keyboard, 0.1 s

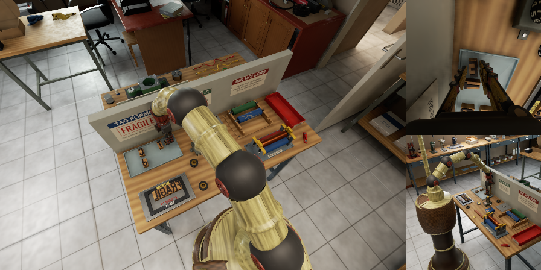R -209 957 574, 0 100 -1, 61 -1 -79, 34. Base. Camera 1000, 0 85 53, 100 0 0

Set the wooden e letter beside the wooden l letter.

> f1 x17
